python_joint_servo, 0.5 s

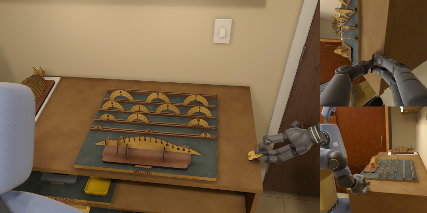R joints 116 81 -127 92 -63 56 -160, 636 -540 36, 0 81 -58, 0 -58 -81, 0, tips 0 -11 175, 15 7 178, -15 7 177. Torso joints 586. Base. Camera -147 -307 905, 75 14 -65, 14 -99 -4
arm.servo_j([2.028, 1.410, -2.211, 1.614, -1.095, 0.980, -2.791])
arm.gripper.move(0.000)
arm.move_thumb(0.000, -0.011, 0.175)
arm.move_index(0.015, 0.007, 0.178)
arm.move_middle(-0.015, 0.007, 0.177)
torso.move(0.586)
base.move(0.000, 0.000, 0.000)

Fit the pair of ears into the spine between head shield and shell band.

arm.servo_j([2.041, 1.412, -2.202, 1.617, -1.115, 0.981, -2.790])
arm.move_thumb(0.000, 0.000, 0.170)
arm.move_index(0.015, -0.003, 0.174)
arm.move_middle(-0.015, -0.002, 0.174)
